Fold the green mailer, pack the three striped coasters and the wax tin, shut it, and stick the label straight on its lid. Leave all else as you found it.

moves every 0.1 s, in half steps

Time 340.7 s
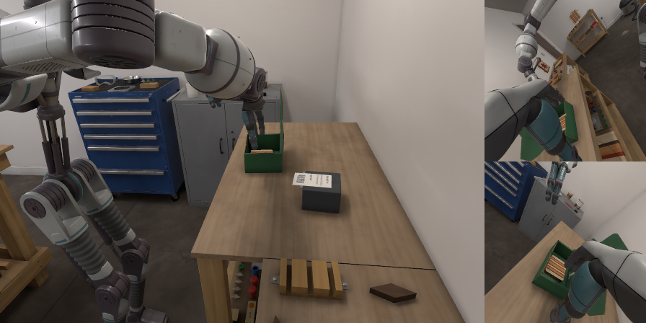C527 R503601492511599499514500599093t522501653i530614655m505616655e448502373 L462587566528595486493516598119t521514652i530370653m506370654e362491652

R519482393500510503500t500503500i500498500e453496425
R531488394500512503500t499498500i500501500e455508431
R540494396500514503500t500501500i500499500m500499500e460516440
R551496401501514504500t500505500i500497500m500497500e467518452
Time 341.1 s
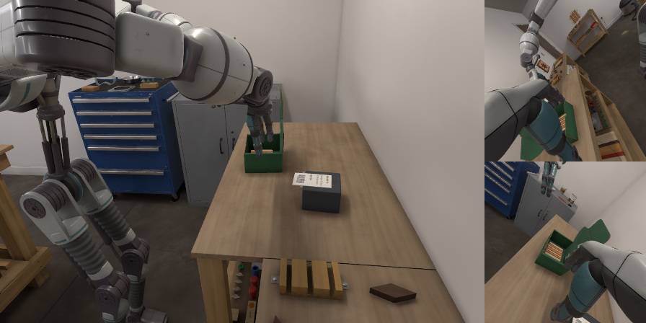C527 R508598470509600498523499597091t522502654i530614655m505615655e438503359 L462587566528595486493516598119t521514652i530370653m506370654e362490652

R558496406501514504500t500501500i500499500m500498500
R562500407501516504500t500501500i500499500
R562502407500516503500t500498500m500499500
R563500409500516503500e485516481
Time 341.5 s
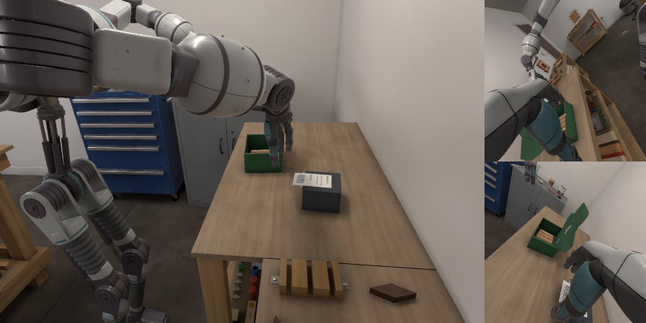C527 R518598452506600499532499595087t522505654i530612655m505613655e433509351 L462587566528595486493516598119t521514652i530370653m506370654e362490652

R562502407501516504500e490512487
R563500409501516504500t500501500i500499500e493514491
R565502408500516503500t500505500i500497500m500498500e495518494
R565502408500516503500t500501500i500499500m500499500e499518498
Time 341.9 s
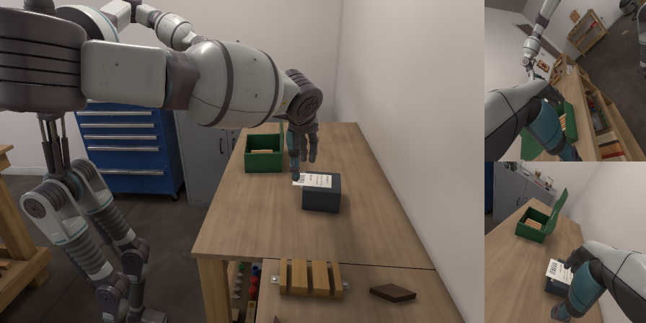C527 R533598431503600499544500590085t522505654i530611655m506612655e431512349 L462587566528595486493516598119t521514652i530370653m506370654e362490652

R562502407501516502500t500501500i500499500m500499500e501518502
R563500409501516502500e507518505
R560502411500514503500e512518511
R541504439500510503500e512514511
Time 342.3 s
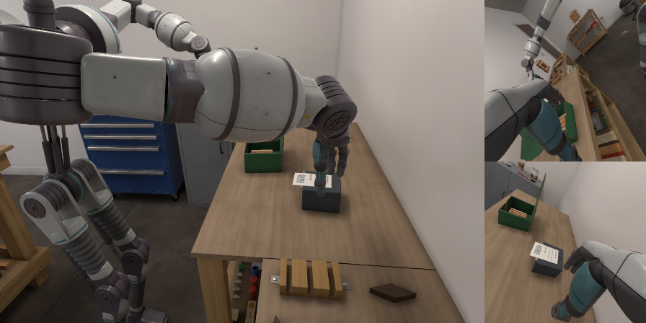C527 R546598411500600500553500585083t522506654i530610655m506611655e433517350 L462587566528595486493516598119t521514652i530370653m506370654e362490652

R520498474
hold
hold
hold
